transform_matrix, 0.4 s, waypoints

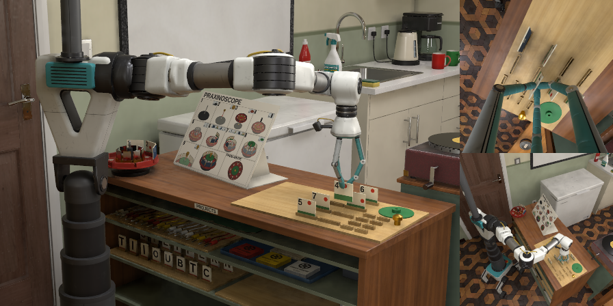R 238 -720 925, 0 0 -100, 90 -43 0, 0, tips 0 -7 199, 5 4 198, -4 4 199. Base. Camera -1827 -902 1543, 94 24 -25, 24 -97 0
matrix: 0.431 0.902 0.000 0.238 0.902 -0.431 -0.002 -0.720 -0.001 0.001 -1.000 0.925; gripper: 0.000; thumb: 0.000 -0.007 0.199; index: 0.005 0.004 0.198; middle: -0.004 0.004 0.199
base: 0.000 0.000 0.000

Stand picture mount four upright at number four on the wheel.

matrix: 0.051 0.999 0.004 0.271 0.999 -0.051 -0.001 -0.661 -0.001 0.004 -1.000 0.989; gripper: 0.005; thumb: 0.000 0.006 0.194; index: -0.007 -0.006 0.192; middle: 0.009 -0.007 0.192
